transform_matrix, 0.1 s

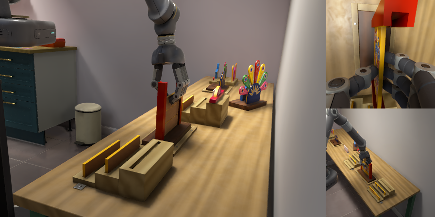R 598 -9 156, 14 -5 -99, 91 -39 15, 7, tips 0 -17 176, 30 13 179, 0 13 178, -30 13 178. Base. Camera 527 -975 386, 5 96 -28, 100 -3 6
matrix: 0.394 0.908 0.144 0.598 0.919 -0.391 -0.051 -0.009 0.010 0.152 -0.988 0.156; gripper: 0.007; thumb: 0.000 -0.017 0.176; index: 0.030 0.013 0.179; middle: 0.000 0.013 0.178; ring: -0.030 0.013 0.178
base: 0.000 0.000 0.000

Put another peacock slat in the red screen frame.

matrix: 0.394 0.908 0.143 0.598 0.919 -0.391 -0.051 -0.009 0.010 0.152 -0.988 0.159; gripper: 0.018; thumb: 0.000 -0.024 0.176; index: 0.030 0.023 0.179; middle: 0.000 0.021 0.178; ring: -0.030 0.021 0.178
